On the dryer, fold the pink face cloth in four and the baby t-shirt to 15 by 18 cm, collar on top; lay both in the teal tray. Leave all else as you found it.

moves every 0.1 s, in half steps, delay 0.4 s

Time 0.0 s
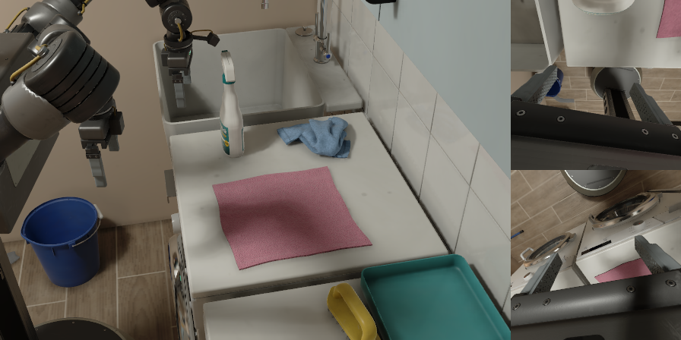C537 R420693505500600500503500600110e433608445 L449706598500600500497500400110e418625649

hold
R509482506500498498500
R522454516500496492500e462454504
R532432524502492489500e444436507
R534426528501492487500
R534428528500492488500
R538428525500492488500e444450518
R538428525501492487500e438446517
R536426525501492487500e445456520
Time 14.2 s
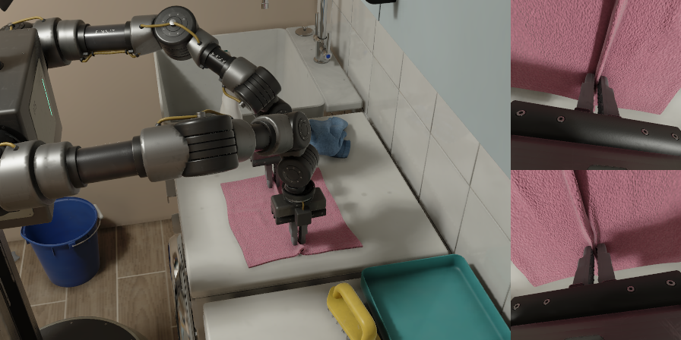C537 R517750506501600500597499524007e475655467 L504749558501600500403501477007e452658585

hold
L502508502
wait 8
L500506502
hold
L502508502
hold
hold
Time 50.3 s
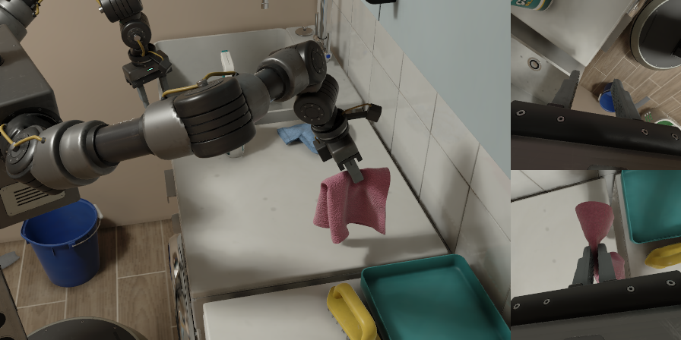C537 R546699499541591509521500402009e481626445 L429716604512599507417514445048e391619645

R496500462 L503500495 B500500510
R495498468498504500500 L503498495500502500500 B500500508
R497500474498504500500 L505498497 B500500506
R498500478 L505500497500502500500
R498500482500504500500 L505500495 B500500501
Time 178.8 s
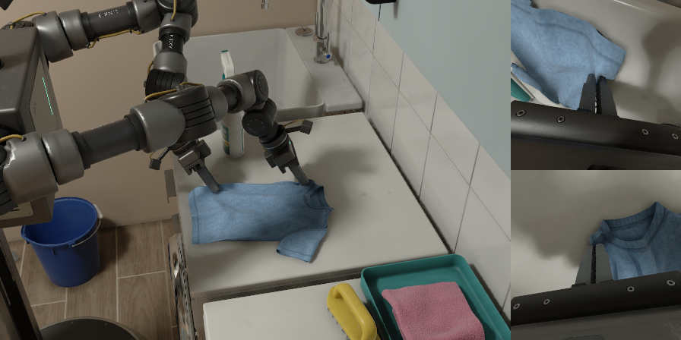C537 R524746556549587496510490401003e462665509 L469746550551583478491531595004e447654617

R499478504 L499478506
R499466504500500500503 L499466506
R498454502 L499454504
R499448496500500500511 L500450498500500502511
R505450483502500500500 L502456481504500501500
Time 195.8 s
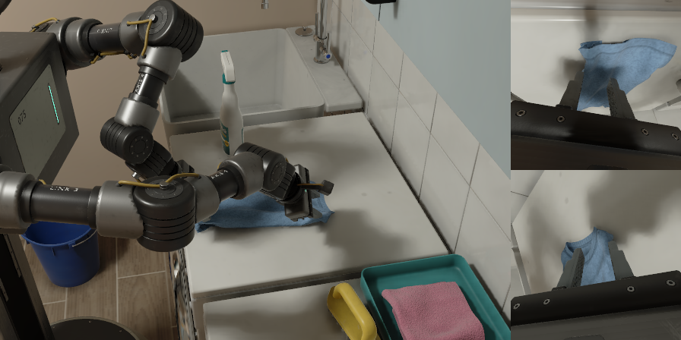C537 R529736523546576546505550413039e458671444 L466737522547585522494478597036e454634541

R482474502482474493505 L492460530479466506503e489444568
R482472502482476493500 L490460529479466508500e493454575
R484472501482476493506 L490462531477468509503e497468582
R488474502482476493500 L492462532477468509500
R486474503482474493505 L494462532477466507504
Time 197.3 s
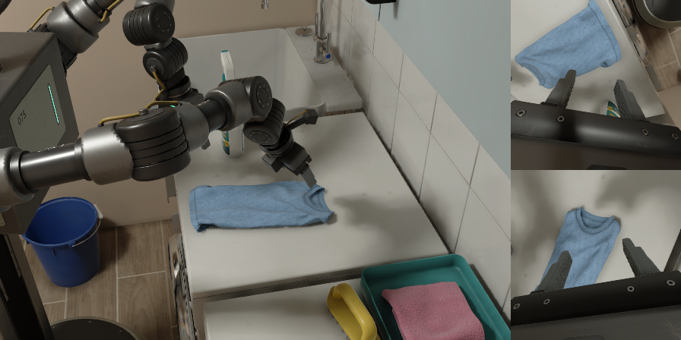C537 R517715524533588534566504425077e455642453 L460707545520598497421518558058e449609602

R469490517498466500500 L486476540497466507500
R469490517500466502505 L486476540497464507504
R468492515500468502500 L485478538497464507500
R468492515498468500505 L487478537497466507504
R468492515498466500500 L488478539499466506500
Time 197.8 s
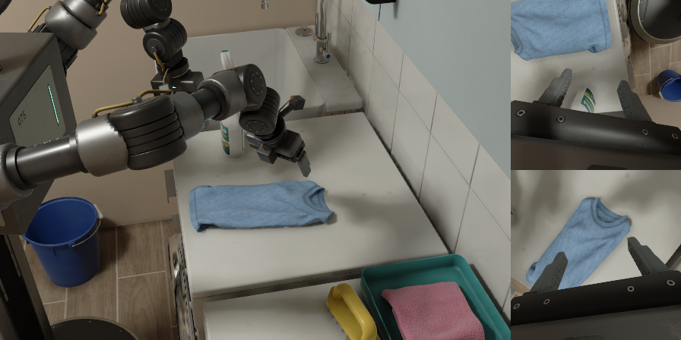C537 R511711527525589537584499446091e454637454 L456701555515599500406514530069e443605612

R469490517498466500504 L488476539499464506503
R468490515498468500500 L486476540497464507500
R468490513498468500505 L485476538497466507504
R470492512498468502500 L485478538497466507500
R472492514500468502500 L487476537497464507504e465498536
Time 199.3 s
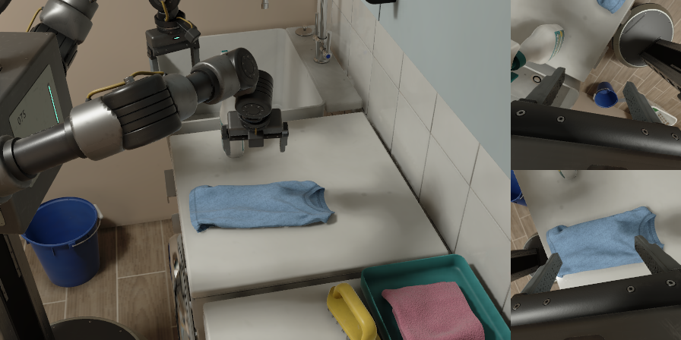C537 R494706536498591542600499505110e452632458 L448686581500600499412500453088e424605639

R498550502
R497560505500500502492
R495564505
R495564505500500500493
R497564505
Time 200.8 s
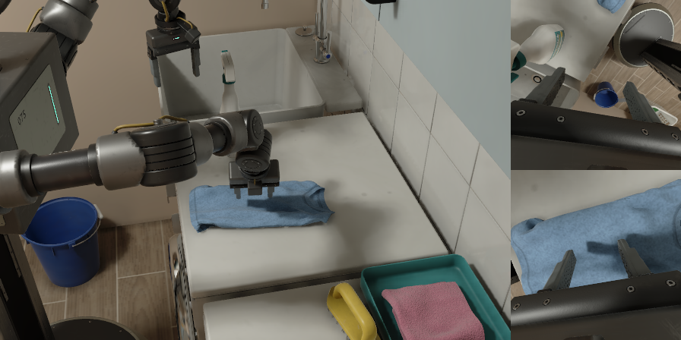C537 R492742538497591542600501505064e458655462 L448686581500600500412500453088e424605638

hold
hold
R500502500
R500506500
R500508500
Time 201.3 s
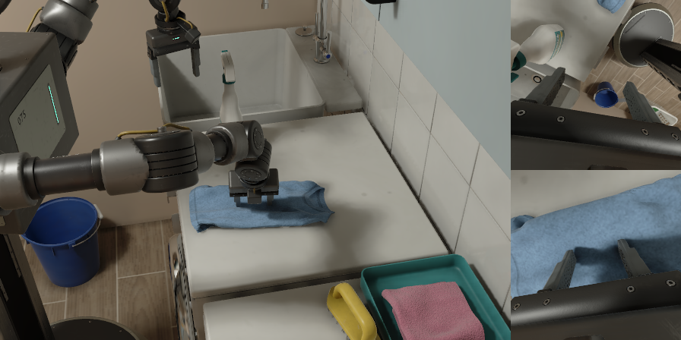C537 R492747539498591542600501505064e458659463 L448686581500600500412500453088e424605638

R500508500
R500508500
R500508498
R500508498
R500510498500500500490
L500500500
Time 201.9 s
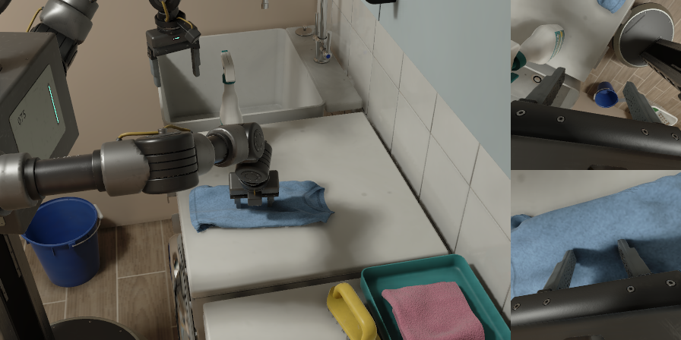C537 R492749539498591542600500505064e458659463 L448686581500600500412500453088e424605638

hold
R498508500
R498508500498500500490
hold
hold
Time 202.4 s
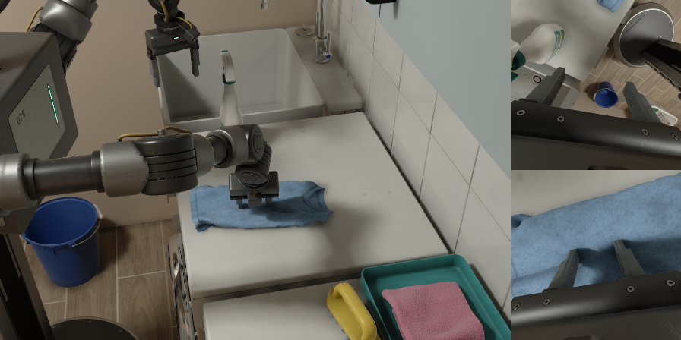C537 R492749539498590543600500505054e458660463 L448686581500600500412500453088e424604639

R500508498
R500508498500500500490
R500508498500500500490
hold
hold
R498508500498500500490
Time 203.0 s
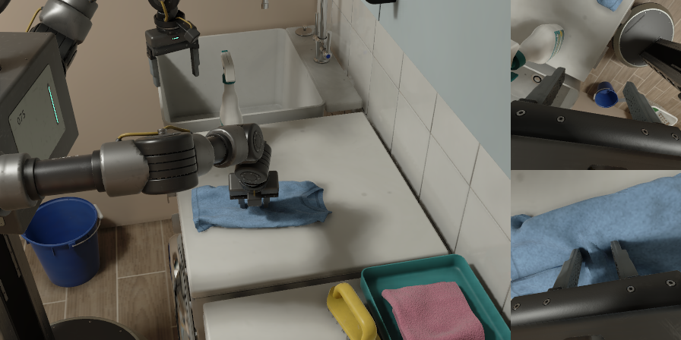C537 R492749539498591542600500505045e458660463 L448686581500600500412500453088e424605639

R498508498498500500490
R500508498500500502490
hold
R500508498498500500490
R500508498498500500490
R498508500498500500492
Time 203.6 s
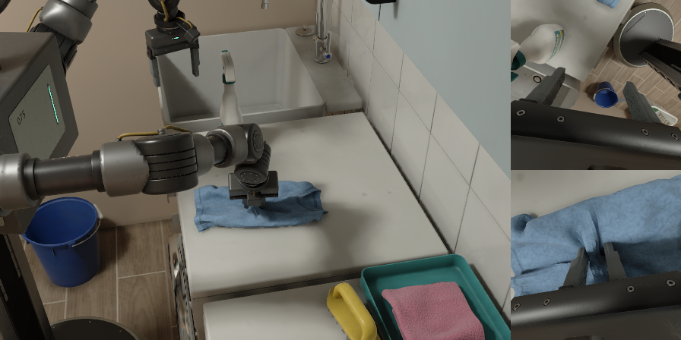C537 R492749539498591542600500505025e458660463 L448686581500600500412500453088e424605639

R498508500500500500492
hold
hold
hold
hold
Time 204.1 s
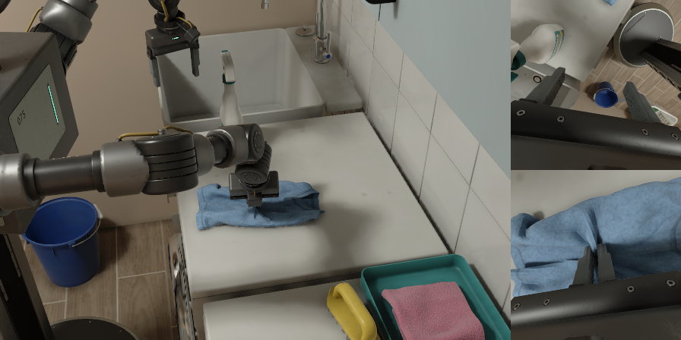C537 R492749539498591542600500505008e458660463 L448686581500600500412500453088e424605639

hold
hold
hold
hold
hold
hold
hold
hold
hold
hold
hold
hold
hold
hold
hold
hold
hold
hold
hold
R498510500
hold
R498508498
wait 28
R500500500500500500508
hold
hold
R500502500
R500502500500500500508
hold
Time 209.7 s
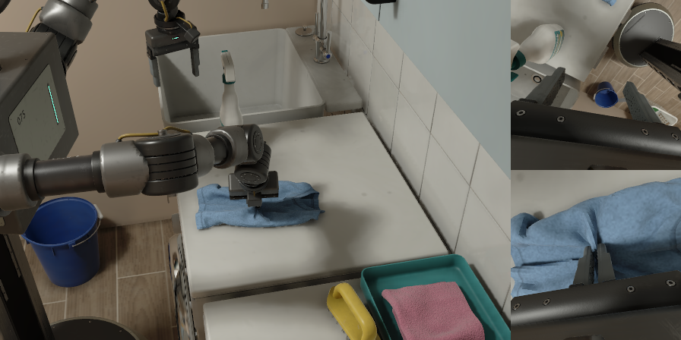C537 R492749538498590543600499505007e458660462 L448686581500600500412500453088e424605639

hold
hold
R500500500500500500508
hold
hold
hold
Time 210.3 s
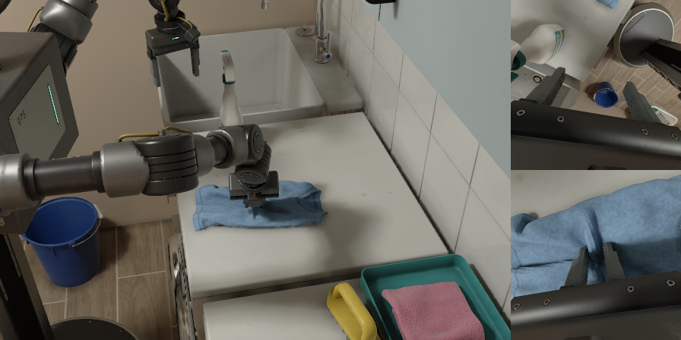C537 R492749539499590543600499505023e458660462 L448686581500600500412500453088e423604639

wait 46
R500502500500500500507
hold
hold
hold
R500502500500500500507
hold
hold
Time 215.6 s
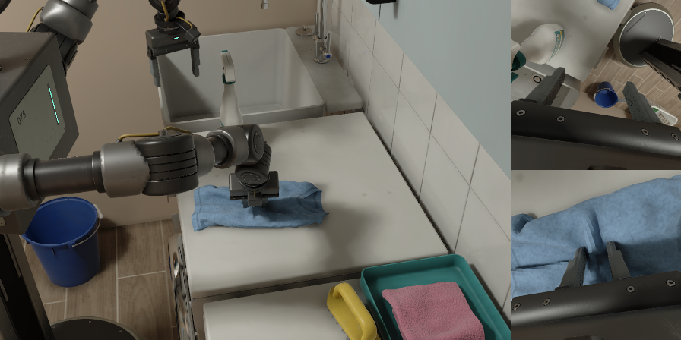C537 R492749539499590543600499505038e458660462 L448686581500600500412500453088e424604639

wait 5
R498500498
R498496498498500500500
R498484498
R500466500
R500464500
R500480500
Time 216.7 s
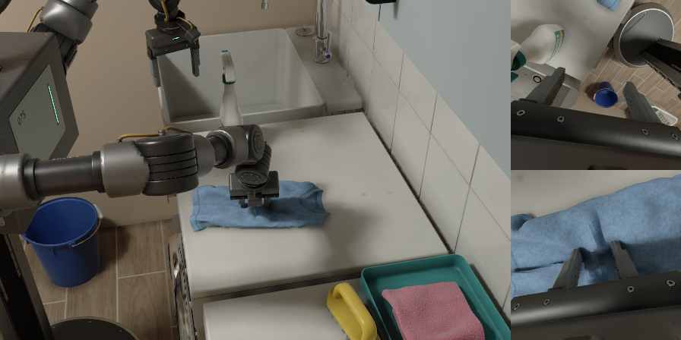C537 R492749538498590543600499505045e458660462 L448686581500600500412500453088e424605639

hold
hold
R500498488500500502500 L516502480500502500496
R499494476 L532502457500506500489
R502492461502502500500 L546506435502512500500
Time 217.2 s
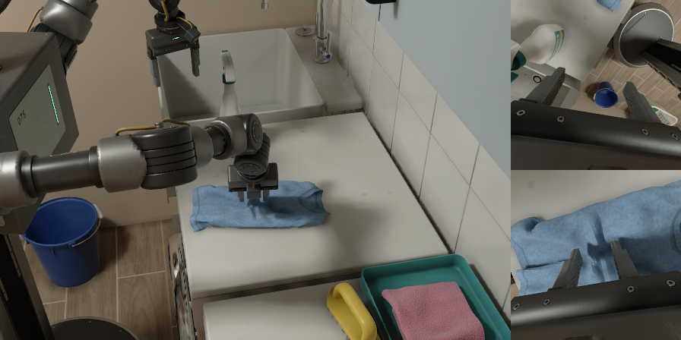C537 R492743538498591542600500505045e458656462 L448686581500600500412500453088e424604639

R502492453504502499503 L554510426502514500482
R501494455504500501500 L557518429500514500500
R498494462504500501500 L557522439500514500495e547504431
R497496468504500501500 L556524454498516498500e539508443
R499496474 L555528462498516498497
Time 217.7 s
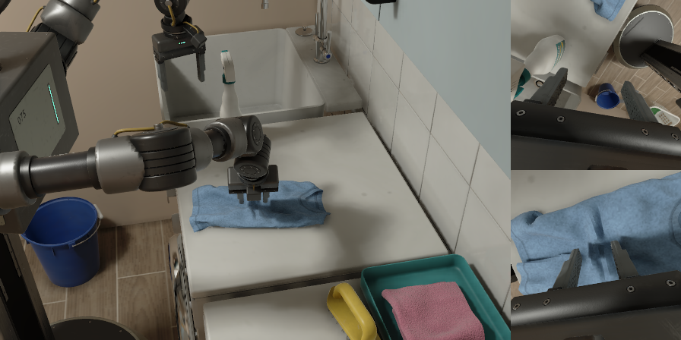C537 R492742534498591542600500504045e458655457 L453686573500600500410500457077e430603630

R500498480502500502500 L555538468496516499500
R501500487 L558550474493518497496
R501502496502500500500 L559562478491518498500
R498502500 L555574480491518498497
R498502500 L552582483493518497500e541552481
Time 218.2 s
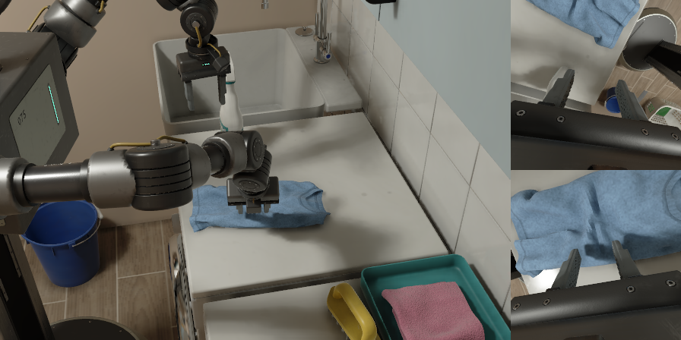C537 R492741524498589546600500504048e457654446 L468692558500600500405500469062e442605614

R500504500 L546584484493518497497e538554484
R500508500 L536584488493518497500e533556493
R498510502 L529586494491514498500e531560502
R499510504 L522584498489508498500e526560509
R499510504 L516586501489504498497
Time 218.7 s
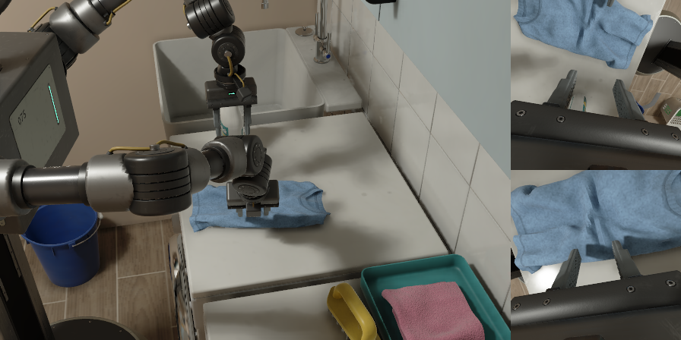C537 R492741523498588547600500504048e457654444 L482709552500600494401499485055e453617607

R499512504 L510588500491500498500
R499514504 L506584499491500498500
R498512502 L502570500e515568513
R498510502 L500552500e510554510
L498526500
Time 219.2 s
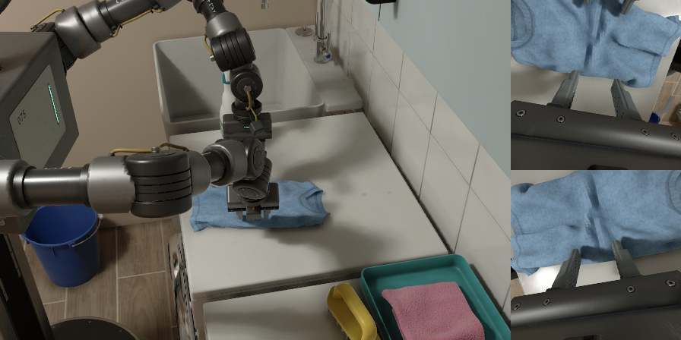C537 R492744523498588547600500504048e457656444 L490731550500599487400499496049e461633607

hold
hold
hold
L500502500
R500506502 L500508500
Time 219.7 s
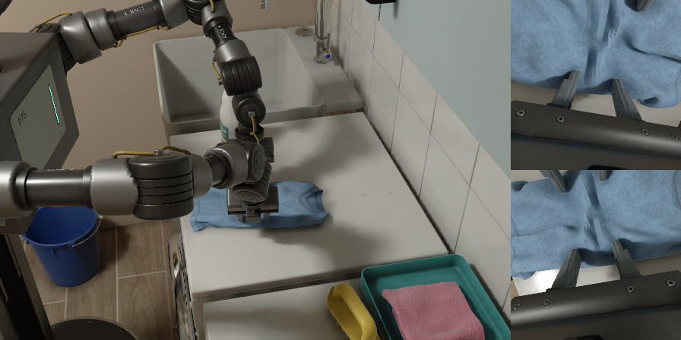C537 R492747524498588547600500504048e458658445 L491747550501599483400500496049e465647609

R500512502 L500512498
R499514504 L500512498
R499510504 L500510498
L500508500
R500506502
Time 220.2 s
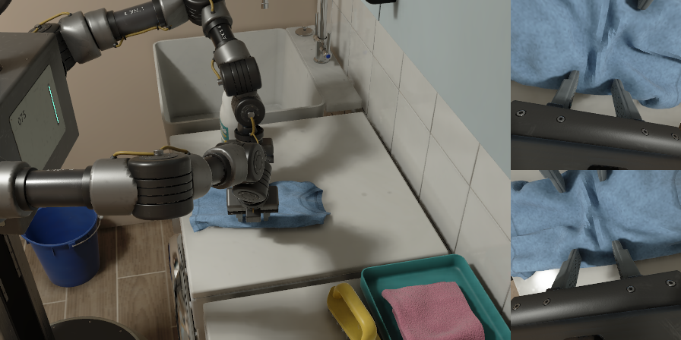C537 R492747524498588547600500504048e458658445 L491747550501598483400500496049e465647609

hold
R500506502500500502492 L500508498500500502490
R500508502 L500508498500500502490
L500506500500500500490
hold
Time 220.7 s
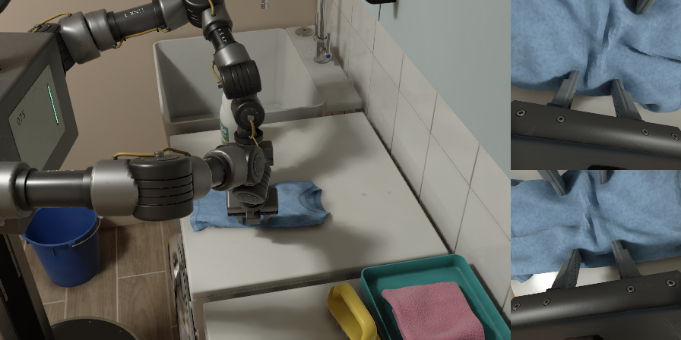C537 R491748525498588547600500504048e458660446 L490749550501598483400500496049e465648609

R500508500500500500492 L502508500500500502492
hold
R500508500
hold
hold
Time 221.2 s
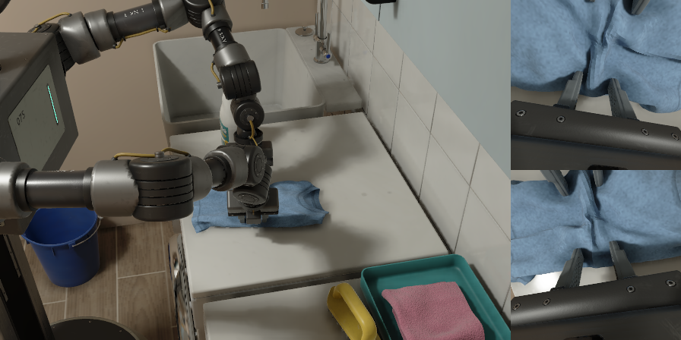C537 R492749525498588547600500504040e458660447 L490749549501599483400501496040e465648609

L500508502500500500504
R500510500498500500490 L500508502500500500491
R500510500498500500490
R500508500498500500496 L500508502498500502490
hold
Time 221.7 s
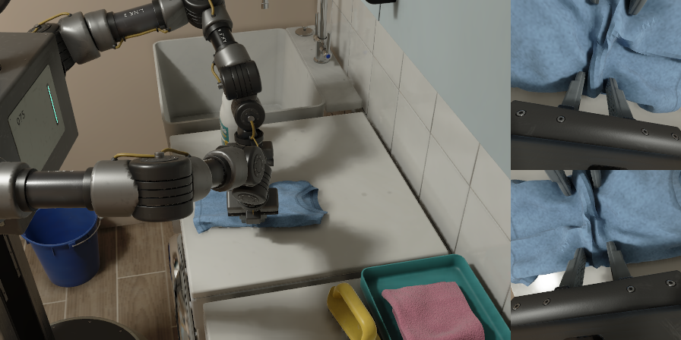C537 R491749525498588548600500504033e458660446 L491749549501599483400500496032e465649608

R500510500
hold
R500510500500500502490 L500508500502498500490
R500510500500500502490 L500508500502498500490
R500510500498500500490 L500508500500500502500
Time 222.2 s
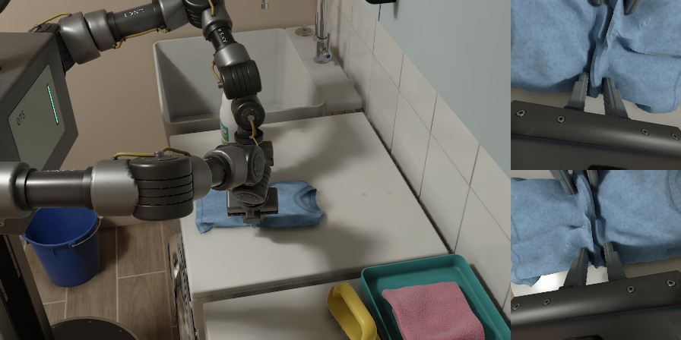C537 R491749525498588547600500504025e458660447 L490749549501598482400500496024e465649609

R500510500498500500500
R500510500498500500492 L500508502500500502493
R500508500500500502492 L500508500500500500493
L500508500500500500493
R502510500
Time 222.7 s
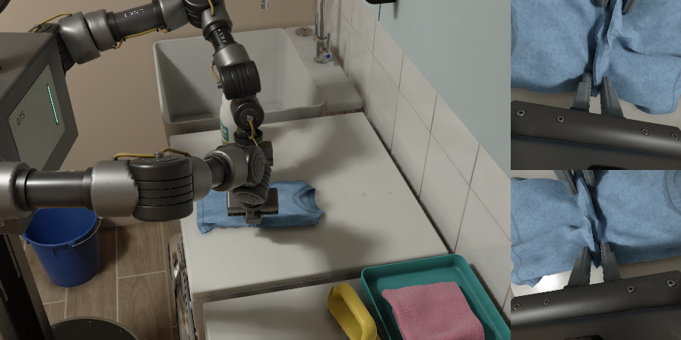C537 R491749525498588547600500504016e458660447 L490749549501599483400501495015e465649609

hold
R500510500
hold
hold
hold
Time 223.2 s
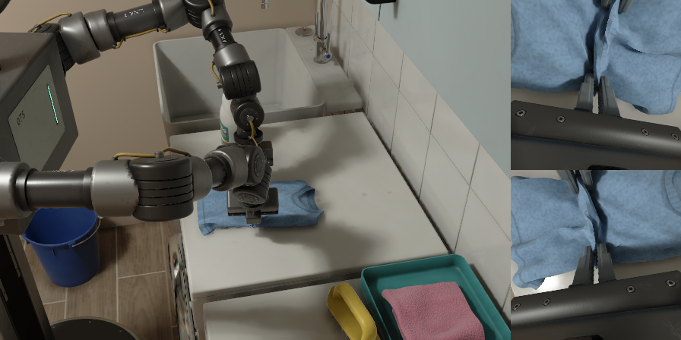C537 R491748525498588547600500504008e458660447 L490749549502599483400501495009e465649609

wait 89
R502502498498500500500 L500502502
R502494498 L500494502
R502482500 L502482502498500502500
R500470500 L502468500
R500462498500500498495 L502460502500502500500
R502458500499500496500 L502456502
R508454498 L506454501502500498500
R510452500500498498500 L511452502
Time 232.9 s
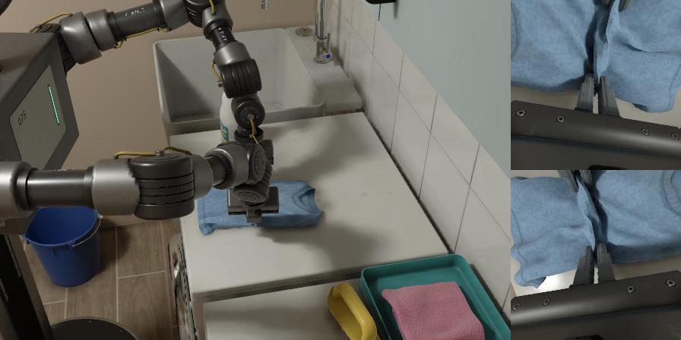C537 R492747525498588547600501504007e458659447 L491747550501598483400500495008e465648609

R512452500500498498500 L515452503499500496500
R515452501501500496500 L516452501499500496500e490466500
R518452500 L516454501e491466496
R520456500499500496500 L518456500501500496500e491470496
R525460501499500496500 L523460501501500496500e491476498
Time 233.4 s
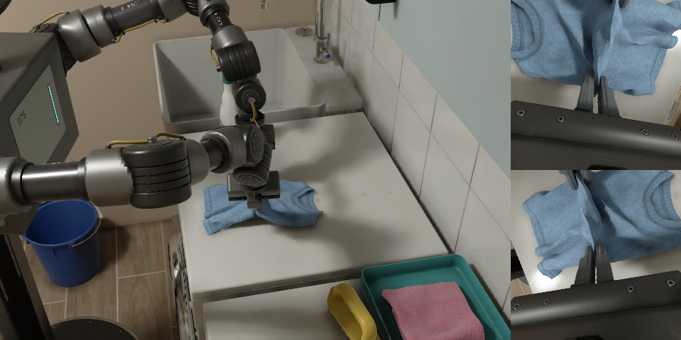C537 R493736525499589546600499504005e457651445 L492736550502599483400501496008e463640610

R527462503501500496500 L529462502501500496500e493478493
R531462502501500494500 L533462501499500496500e494480491
R533464501 L533464501499500496500
R533468501501500494500 L533468501501500494500
R535470503501500494500 L535472503501500494500
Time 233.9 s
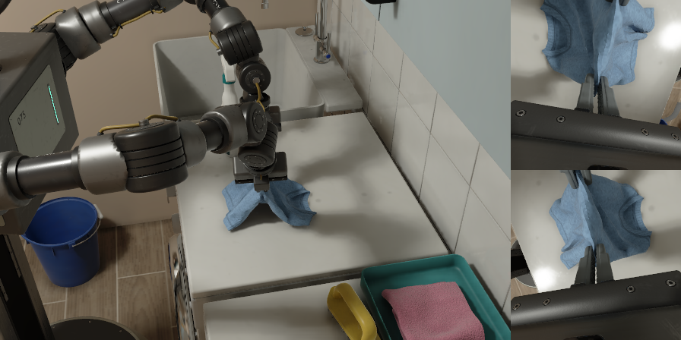C537 R498724525502589546600495504005e455644447 L497724550505598483400504496008e460633610

R537474501500500492500 L537474503501500494500
R537476503500500492500 L537476503501500494500
R531482502 L531482502501500494500
R525486501499500496500 L522488499501500494500
L512494500
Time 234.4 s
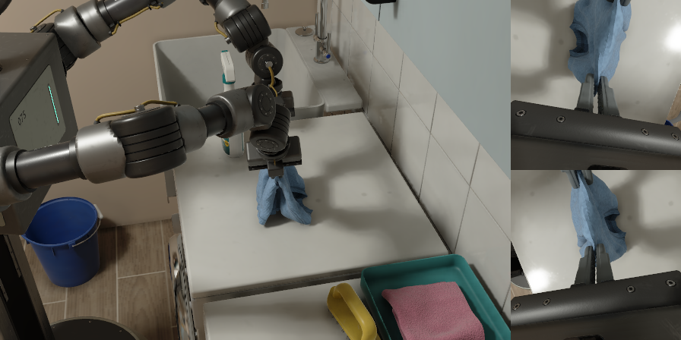C537 R506715525506588547599491504005e455640450 L506715551509598483400509496008e459628607

hold
hold
L500500500
hold
R500500500
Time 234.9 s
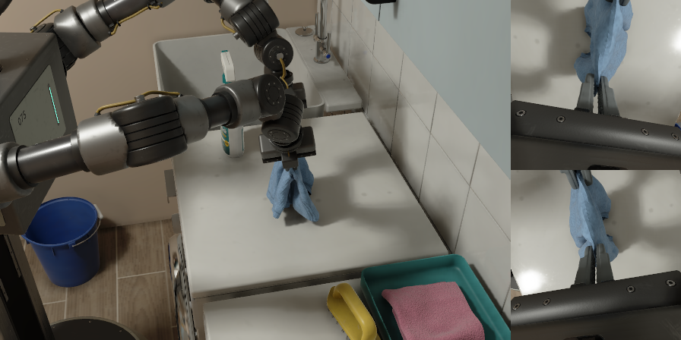C537 R514711526510588547599486504005e454638455 L513711551514598483401513496008e459627605

hold
hold
hold
hold
hold
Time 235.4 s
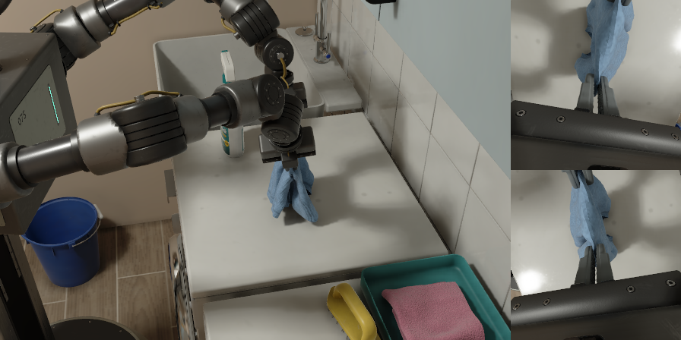C537 R514711526510588547599486504005e454638455 L513711551514598483401513496008e459627605

hold
hold
hold
R506494499502500498500 L506492501
R514486499501500496500 L513486501499500496500
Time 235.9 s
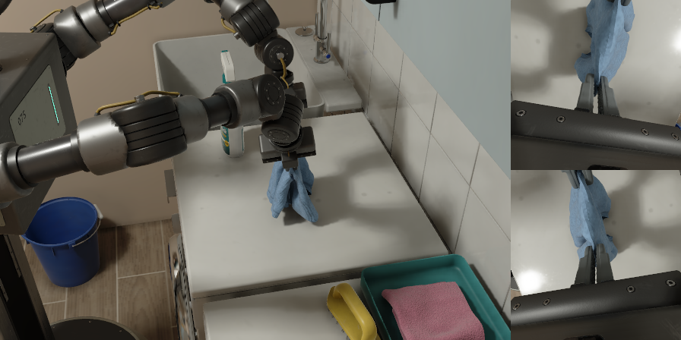C537 R514711526510588547599486504005e454638455 L513711551514598483401513496008e459627605

R520478500501500496500 L518480500499500494500
R523476501501500494500 L523476501501500494500
R525476501501500494500 L525472501501500494500
R526476499501500494500 L523474501501500494500
R522480498501500494500 L518478500501500494500
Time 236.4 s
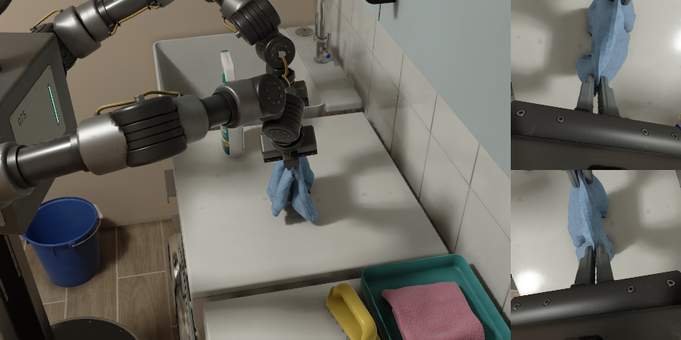C537 R515710526511587547599485504005e454638455 L514710551515597483401514496008e459627604

R514484499 L515484501
R506490501502500498500 L508492500499500496500
hold
hold
R500500500
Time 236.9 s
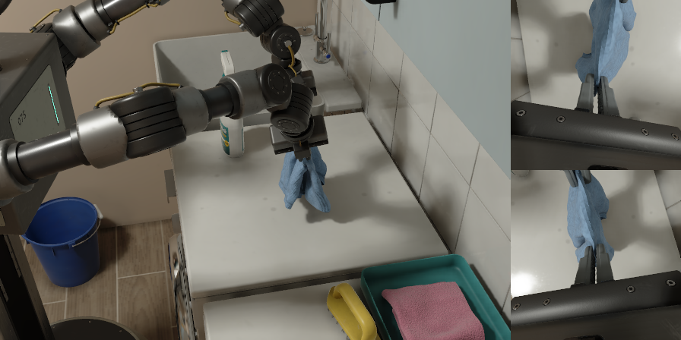C537 R521704525515587548598480504005e454636459 L520704552520597483402519496008e458624603

hold
hold
hold
hold
hold
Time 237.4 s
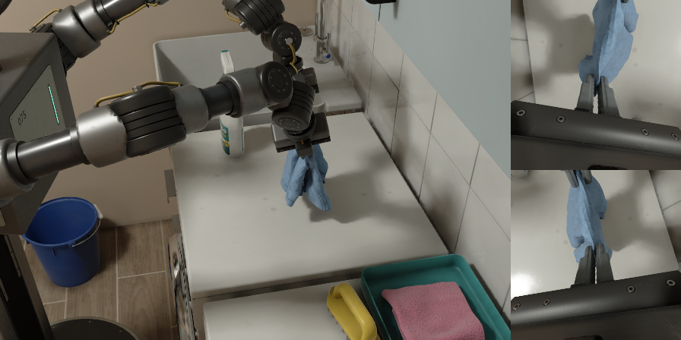C537 R522703526516586548598479504005e454636459 L521703552521596483402521496008e458624603

hold
hold
hold
hold
hold
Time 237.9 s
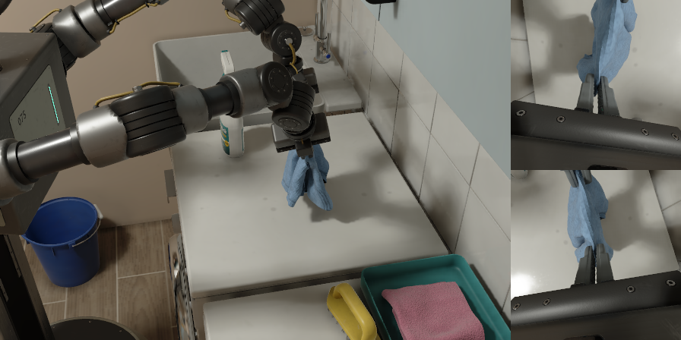C537 R522703526516586548598479504005e454636459 L521703552521596483402521496008e458624603

hold
hold
hold
hold
hold
